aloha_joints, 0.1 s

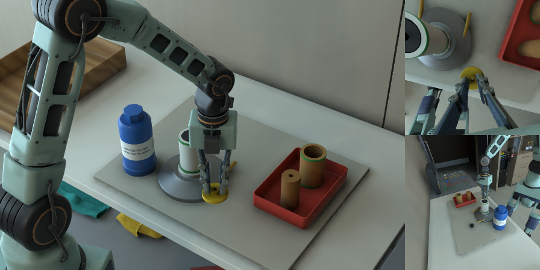R joints 24 20 -13 119 7 42 -51, 366 -233 100, 0 1 -100, 18 -98 -1, 21. Torso joints 366. Base. Camera -664 -538 1116, 74 23 -63, 27 -96 -4
[0.419, 0.348, -0.221, 2.073, 0.118, 0.739, -0.894, 0.15, 0.366, 0.000, 0.000, 0.000]

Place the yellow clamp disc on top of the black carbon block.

[0.374, 0.260, -0.227, 1.997, 0.079, 0.905, -0.822, 0.00, 0.366, 0.000, 0.000, 0.000]
